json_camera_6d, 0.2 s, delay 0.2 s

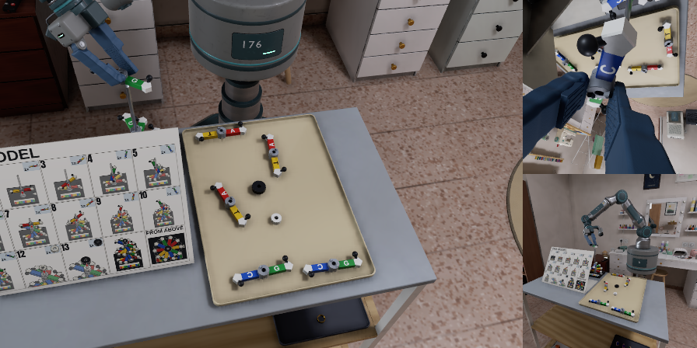R -261 -202 963, 53 68 51, 39 -73 56, 22. Base. Camera 962, 8 -59 -80
{"arm": {"position": [-0.261, -0.202, 0.963], "rotation": [-0.751, 0.104, 0.652, 0.389, -0.729, 0.564], "gripper": 0.022}, "base": [0.000, 0.000, 0.000]}

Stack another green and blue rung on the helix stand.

{"arm": {"position": [-0.258, -0.199, 0.985], "rotation": [-0.752, 0.103, 0.652, 0.387, -0.731, 0.562], "gripper": 0.000}, "base": [0.000, 0.000, 0.000]}
